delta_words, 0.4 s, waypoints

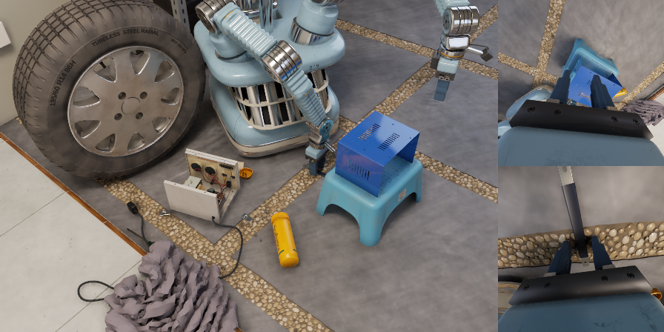R 177 1338 1313, 0 100 -1, -63 -1 -78, 40. L 503 889 1162, 0 100 0, -43 0 -90, 40. Camera 1356, -4 71 71, 100 6 0

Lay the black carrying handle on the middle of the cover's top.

R right 1 down 11 away 1 L right 0
